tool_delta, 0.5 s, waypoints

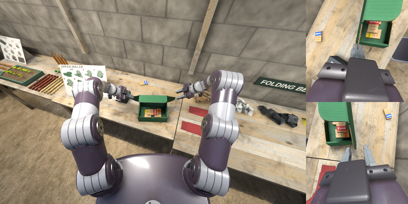R 188 621 558, -61 75 26, 1 -32 95, 39. L -166 650 563, 62 74 26, 2 31 -95, 2. Base. Head 0 51. Camera 1651, 0 78 62, 100 0 0

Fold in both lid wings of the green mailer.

R502489540501499496461 L499501501499500502499 B500500500 E499500
